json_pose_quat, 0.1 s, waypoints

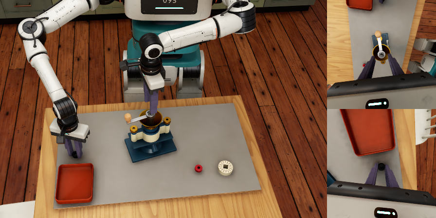R 485 -356 29, 0 0 -100, -29 -96 0, 25. L 444 -71 255, 0 0 -100, -95 -30 0, 47. Base. Camera 1342 -95 1254, -66 5 -75, 4 100 3
{"right": {"position": [0.485, -0.356, 0.029], "rotation": [0.002, 0.989, -0.146, -0.002], "gripper": 0.025}, "left": {"position": [0.444, -0.071, 0.255], "rotation": [0.002, -0.807, 0.590, 0.000], "gripper": 0.047}, "base": [0.000, 0.000, 0.000]}

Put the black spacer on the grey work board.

{"right": {"position": [0.485, -0.356, 0.026], "rotation": [0.002, 0.989, -0.145, -0.002], "gripper": 0.040}, "left": {"position": [0.445, -0.071, 0.222], "rotation": [0.002, -0.807, 0.590, 0.001]}, "base": [0.000, 0.000, 0.001]}
